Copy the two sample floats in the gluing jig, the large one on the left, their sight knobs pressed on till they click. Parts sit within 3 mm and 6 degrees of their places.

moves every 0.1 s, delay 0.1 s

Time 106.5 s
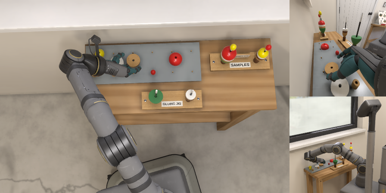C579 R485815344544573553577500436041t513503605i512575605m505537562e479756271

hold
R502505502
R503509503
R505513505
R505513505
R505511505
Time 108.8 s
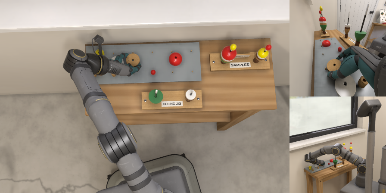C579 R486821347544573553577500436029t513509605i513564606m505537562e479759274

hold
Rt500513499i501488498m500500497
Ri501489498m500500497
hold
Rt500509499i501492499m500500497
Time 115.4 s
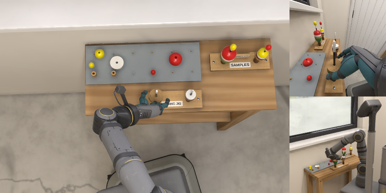C579 R505802312522573564594500467041t513503605i512575606m505537562e502725233

R486477481500494500500
R477478483500491500500
R468486493500489500500
R462493504500487500500
R460503519500485500500
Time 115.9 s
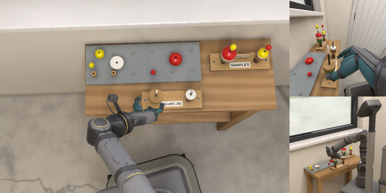C579 R499795306517573566597500475041t513503605i512575606m505537562e506724226

R460512530500484500500
R462521542500483500500
R466527550501483500500
R471533555501483500500
R476535557501484500500
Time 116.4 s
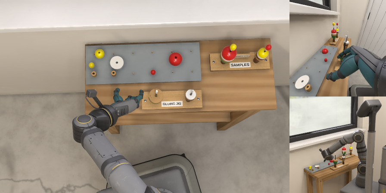C579 R483799318504573568600499495041t513503605i512575606m505537562e499725235

R481535555500485500500
R485533550500487501500
R490526540500490501500
R494519528501493501500
R498511516
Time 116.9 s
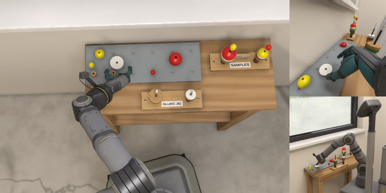C579 R475812338491573568599499514041t513503605i512575606m505537562e489732250

hold
R501502503500499500500
R501500501500499500500
hold
hold
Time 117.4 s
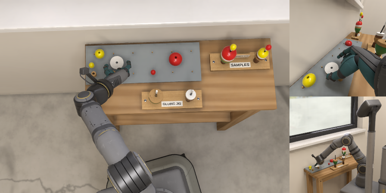C579 R474815342488573568598500518041t513503605i512575606m505537562e488734253

hold
R500505503
R499509505
R499513507500500501500
R499513507
R499511506
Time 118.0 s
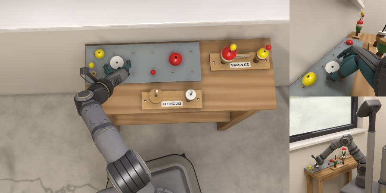C579 R474817343488573568598500518041t513503605i512575606m505537562e487735254

R499508505
hold
R500502502
hold
Rt500501500
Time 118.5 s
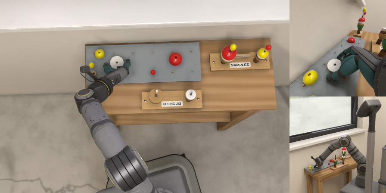C579 R473820345487573568598500518041t513503605i512575606m505537562e486737257

Rt500503500i500498500
hold
Rt500503500
Rt500503500i500498500
Ri500498500
Rt500503500i500498500
Rt500503500i500497500
Rt500503500
Rt500503500i500497500
Rt500503500i500497500
Rt500503500
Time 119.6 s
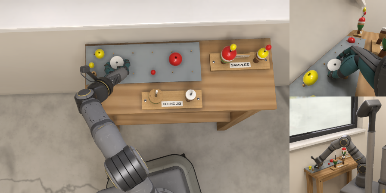C579 R473821345487573568598500518031t513510605i513570606m505537562e486737257

Rt500504500i500496500
Ri500495500
Rt500500499i500499500
Rt500504499i500496499m500500499
Rt500509499i501492499m500500497
R501500500t500511499i501490499
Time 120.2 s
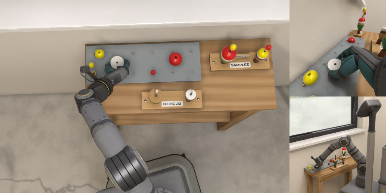C579 R473821345487573568598500518028t513512604i513567606m505537562e486737257

Rm500500497
Rt501512498i501488498m500500497
hold
Rm500500497
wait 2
R500487501500502500500m500500498
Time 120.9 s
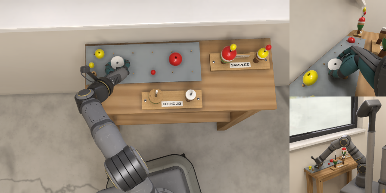C579 R473821345487573568598500518026t513514604i513566605m505537556e486737257

R501475502500504500500
R505460499500506500500
R511453494500508500500m500501498
R518447486500510500500
R524445479500512500500
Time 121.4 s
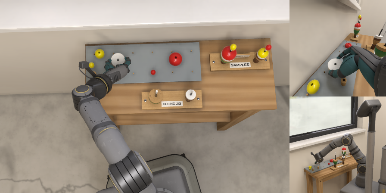C579 R475809344492572568599500512026t513514604i513566605m505537554e489734253

R530445473499513500500
R533446468499514500500
R536449463499514500500
R537452460500514499500
R538458459500514499500
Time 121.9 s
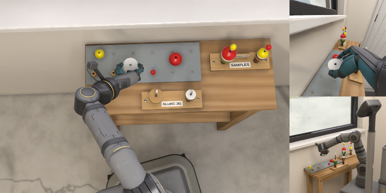C579 R487788332503573569600501495026t513514604i513566605m505538553e497727240

R538465459499513499500
R536474461499512500500
R533483464499510500500
R527492471500508500500
R520499479500506499500
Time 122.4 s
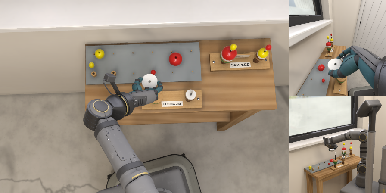C579 R501776317514573567598500479026t513514604i513566605m505538553e507724225

hold
R506502495
R502501499
hold
hold
R500502501499500501500
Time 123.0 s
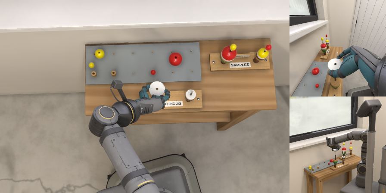C579 R505776312517573567597500475026t513514604i513566605m505538553e509724221

R500505501
R501507501
R501509500
R501509500
R500509500
